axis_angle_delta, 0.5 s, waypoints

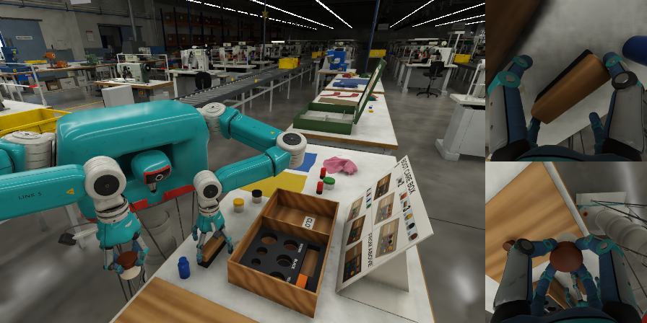R 351 -144 172, 0 0 -100, -68 73 0, 38, tips 0 -26 123, 26 0 123, 0 26 123, -26 0 123. L 299 98 41, 1 0 -100, 46 -89 0, 122, tips 0 69 123, 64 0 124, 0 -67 123, -63 0 123. Base. Camera 841 -176 616, -73 53 -43, 59 81 -1

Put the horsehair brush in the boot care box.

right position: 0.0 0.0 0.0; gripper: 2.3; thumb: 0.0 1.0 -0.3; index: -1.7 0.0 -0.7; middle: 0.0 -1.6 -0.6; ring: 1.6 0.0 -0.7
left position: 0.0 0.0 0.0; gripper: 10.0; thumb: 0.0 -2.0 0.2; index: -2.5 0.0 0.2; middle: 0.0 3.0 0.1; ring: 2.6 0.0 0.1
base: 0.0 0.0 0.0
